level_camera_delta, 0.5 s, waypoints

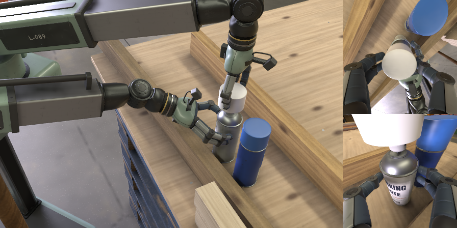R 149 714 672, 92 37 -10, -11 0 -99, 71, tips 0 -44 146, 12 44 147, -12 44 147. L 155 604 675, 0 100 0, -46 0 -89, 58, tips 0 37 145, 12 -38 146, -12 -38 146. Camera 833, 1 71 71, 100 -1 0

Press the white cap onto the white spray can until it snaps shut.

R503501500500500500472t500535491i500470495m500469495 L501519494500500500486t500486498i500511499m500511499
